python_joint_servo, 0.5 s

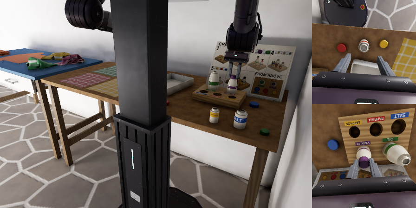R joints 13 -3 -11 77 -25 -90 34, 501 -105 932, 1 1 -100, -4 100 0, 28. L joints -49 -6 12 130 -30 -79 19, 200 243 947, 0 0 -100, -5 100 0, 70. Torso joints 945. Base. Camera -566 -395 1232, 73 55 -41, 60 -80 -1
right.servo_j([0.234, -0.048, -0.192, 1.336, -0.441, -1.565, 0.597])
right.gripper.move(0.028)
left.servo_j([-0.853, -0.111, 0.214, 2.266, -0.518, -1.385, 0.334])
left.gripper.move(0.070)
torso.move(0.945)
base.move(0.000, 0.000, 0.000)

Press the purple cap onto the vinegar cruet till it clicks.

right.servo_j([0.244, -0.042, -0.200, 1.305, -0.435, -1.543, 0.598])
right.gripper.move(0.000)
left.servo_j([-0.845, -0.113, 0.215, 2.263, -0.519, -1.391, 0.332])
